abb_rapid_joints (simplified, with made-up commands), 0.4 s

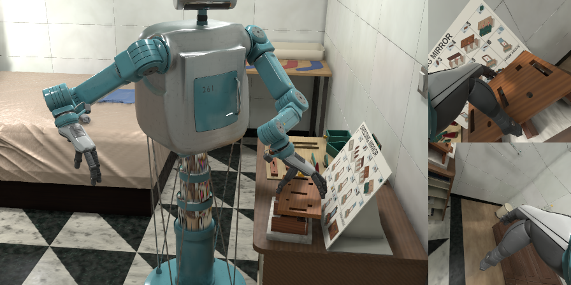R joints -46 31 74 124 79 -81 -23, 189 -541 239, -1 1 -100, 100 -1 -1, 96, tips 15 -12 123, 21 106 124, 4 106 125. L joints 53 1 -72 76 9 -101 100, 502 26 106, 1 0 -100, -79 -61 -1, 96, tips 16 23 117, 21 -114 120, 4 -114 122. Torso joints 398. Base. Camera 1348 -1089 832, -70 61 -38, 66 75 1
T_ROB_R: MoveAbsJ [-45.6,31.0,74.3,123.9,79.4,-80.6,-23.1], v10, fine, tool0;
T_ROB_R: g_MoveTo 96.0;
T_ROB_R: Set_thumb [15.0,-12.0,123.1];
T_ROB_R: Set_index [21.2,105.7,124.2];
T_ROB_R: Set_middle [4.0,106.3,125.3];
T_ROB_L: MoveAbsJ [52.5,1.5,-71.8,75.9,8.9,-100.7,99.7], v10, fine, tool0;
T_ROB_L: g_MoveTo 96.0;
T_ROB_L: Set_thumb [15.5,23.4,117.2];
T_ROB_L: Set_index [21.0,-113.9,120.0];
T_ROB_L: Set_middle [4.4,-113.9,121.8];
Set_torso [397.6];
Set_base [0.0,0.0,0.0];

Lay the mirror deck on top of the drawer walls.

T_ROB_R: Set_index [21.2,105.6,124.3];
T_ROB_L: MoveAbsJ [50.4,0.5,-72.9,77.8,6.5,-102.3,103.0], v60, fine, tool0;
T_ROB_L: Set_thumb [16.3,-8.6,125.2];
T_ROB_L: Set_index [20.0,-93.8,126.0];
T_ROB_L: Set_middle [4.0,-101.3,124.2];
